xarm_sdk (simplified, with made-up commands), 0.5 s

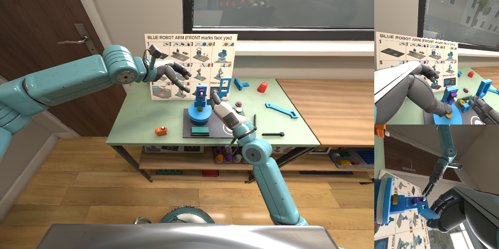R 530 -111 961, 99 4 -15, 8 73 68, 20, tips 15 26 124, 24 61 126, 7 62 125. L 575 4 997, -4 -78 -62, -100 1 4, 74, tips 15 -3 124, 24 -91 126, 7 -92 125. Base. Camera 174 0 1274, 59 0 -80, 1 -100 0
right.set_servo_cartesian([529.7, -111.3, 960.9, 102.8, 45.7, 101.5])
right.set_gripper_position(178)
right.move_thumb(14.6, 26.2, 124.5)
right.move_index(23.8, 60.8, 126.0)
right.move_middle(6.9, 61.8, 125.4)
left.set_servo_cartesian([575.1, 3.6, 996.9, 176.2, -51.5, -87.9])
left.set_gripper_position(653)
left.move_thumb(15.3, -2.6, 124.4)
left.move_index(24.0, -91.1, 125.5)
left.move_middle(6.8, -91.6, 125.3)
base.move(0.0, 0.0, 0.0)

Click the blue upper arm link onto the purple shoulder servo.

right.set_servo_cartesian([533.6, -76.9, 971.8, 87.8, 47.0, 89.7])
right.set_gripper_position(48)
right.move_thumb(16.9, 46.6, 118.6)
right.move_index(22.0, 50.3, 122.7)
right.move_middle(6.2, 53.0, 121.6)
left.set_servo_cartesian([575.3, -18.9, 973.7, 179.3, -59.9, -89.7])
left.set_gripper_position(655)
left.move_thumb(15.4, -2.3, 124.4)
left.move_index(24.0, -91.3, 125.5)
left.move_middle(6.8, -91.8, 125.3)
base.move(0.3, 0.0, 0.0)
